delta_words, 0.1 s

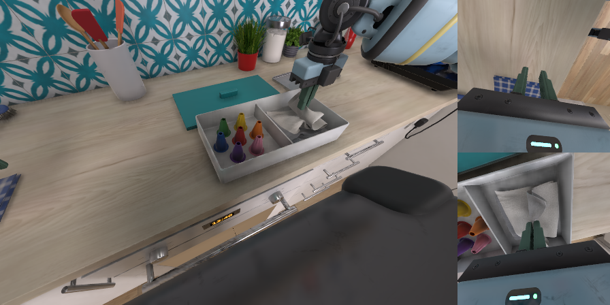R 213 255 376, 6 100 2, 92 -6 40, 3. L -366 199 119, -1 100 -1, 40 0 -92, 24. Base. Head -24 52. Camera 1237, 0 78 62, 100 0 0

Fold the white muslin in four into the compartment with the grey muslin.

R left 19 down 24 near 7 tipaway 3 tipright 7 close 3 L right 0 tipaway 0 B500500500 E501500
